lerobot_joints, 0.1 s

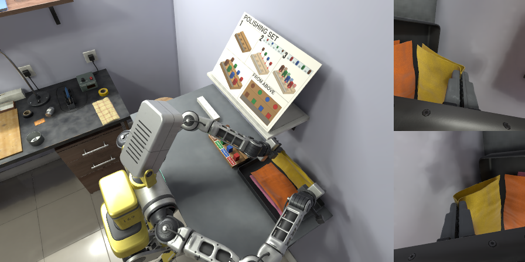R joints 105 59 -102 82 -102 39 -62, 660 -349 930, 82 12 -56, -56 1 -83, 2. L joints 111 -15 -117 50 -107 55 -12, 657 -113 931, 82 -5 -57, 57 0 82, 2. Torso joints 237. Base. Camera 11 -500 1881, 30 55 -78, 88 -48 -1
{"right_j1.pos": 105.2, "right_j2.pos": 58.9, "right_j3.pos": -101.8, "right_j4.pos": 82.2, "right_j5.pos": -101.7, "right_j6.pos": 38.6, "right_j7.pos": -61.6, "right_grip.pos": 2, "left_j1.pos": 111.2, "left_j2.pos": -15.2, "left_j3.pos": -117.0, "left_j4.pos": 49.8, "left_j5.pos": -107.1, "left_j6.pos": 54.9, "left_j7.pos": -12.3, "left_grip.pos": 2, "t1.pos": 237.1, "forward.pos": 0.0, "left.pos": 0.0, "turn_left.pos": 0.0}

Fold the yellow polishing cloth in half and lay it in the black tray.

{"right_j1.pos": 104.0, "right_j2.pos": 58.7, "right_j3.pos": -102.0, "right_j4.pos": 81.7, "right_j5.pos": -101.4, "right_j6.pos": 37.7, "right_j7.pos": -62.2, "right_grip.pos": 3, "left_j1.pos": 109.9, "left_j2.pos": -15.4, "left_j3.pos": -117.8, "left_j4.pos": 49.7, "left_j5.pos": -108.1, "left_j6.pos": 54.2, "left_j7.pos": -11.3, "left_grip.pos": 3, "t1.pos": 237.1, "forward.pos": 0.0, "left.pos": 0.0, "turn_left.pos": 0.0}
